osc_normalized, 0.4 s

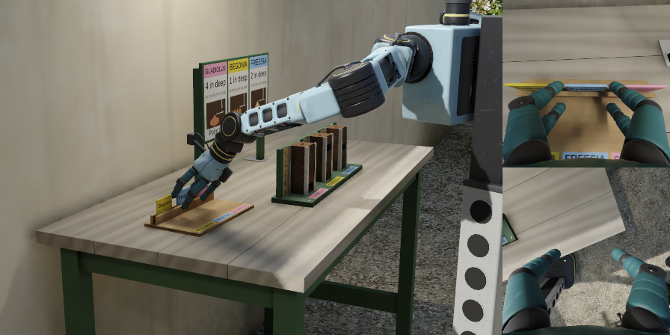R 349 -369 239, 25 0 -97, 0 -100 0, 70, tips 19 -43 131, 19 43 131, -19 92 115, -19 -92 115. L 380 587 50, 59 20 -79, 32 -95 0, 64, tips 18 40 131, 19 -40 131, -19 -40 131, -19 40 131. Base. Camera -868 1554 498, 71 -66 -24, -68 -73 0

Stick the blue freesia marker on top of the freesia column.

[0.000, 0.000, 0.000, 0.000, 0.000, 0.000, -0.25, 0.000, 0.000, 0.000, 0.000, 0.000, 0.000, 0.000, 0.000, 0.000, 0.000, 0.000, 0.000, 0.002, 0.002, -0.009, 0.000, 0.000, 0.000, -0.10, 0.000, -0.019, 0.000, 0.000, 0.020, 0.000, 0.000, 0.000, 0.000, 0.000, 0.000, 0.000, 0.000, 0.000, 0.000]
